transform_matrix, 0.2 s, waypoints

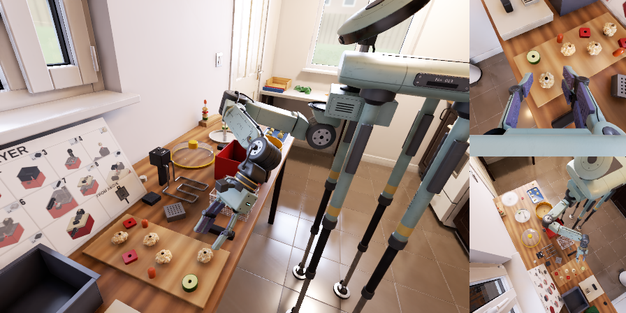R 428 553 91, 32 57 -76, 88 -48 0, 54. Base. Camera 248 925 546, 29 -83 -48, -93 -37 7
matrix: 0.366 0.875 0.315 0.428 0.666 -0.483 0.569 0.553 0.650 0.002 -0.760 0.091; gripper: 0.054
base: 0.000 0.000 0.000

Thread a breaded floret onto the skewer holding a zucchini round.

matrix: 0.363 0.877 0.313 0.428 0.667 -0.480 0.570 0.555 0.650 0.002 -0.760 0.089
